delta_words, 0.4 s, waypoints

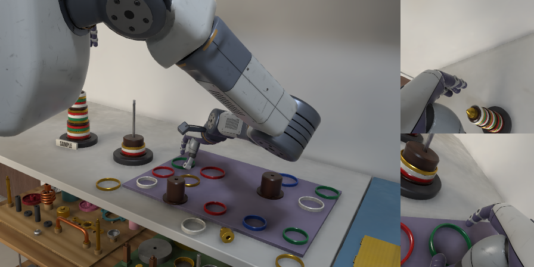R 0 445 1059, -15 97 21, -37 -25 90, 88, tips 49 10 105, 21 95 125, 5 132 118, -15 127 113, -33 113 96. L -327 131 1126, 0 100 0, -14 0 -99, 96, tips 15 12 123, 21 -106 124, 4 -106 125, -13 -107 122, -28 -104 102. Base. Camera 468, 2 32 95, 100 -7 0

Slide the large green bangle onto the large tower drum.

R down 10 tipaway 0 close 1t500500500i500497500r500500500l499502498 L left 1 away 1 B500500500
